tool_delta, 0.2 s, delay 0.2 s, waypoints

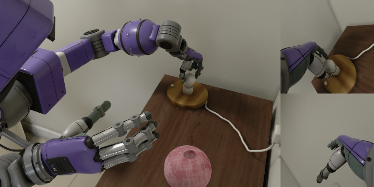R -25 329 346, 72 -16 68, 59 -39 -71, 96, tips 15 -12 123, 21 106 124, 4 106 125, -13 107 122. L 182 641 864, 0 100 0, -82 0 -58, 24, tips 9 -19 124, 20 -72 125, 6 -44 69, -10 -42 61. Camera 730, 0 64 77, 100 -1 0

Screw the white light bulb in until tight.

R500500500 L500500500501500501482t496487498i505514498m500500500r500500499
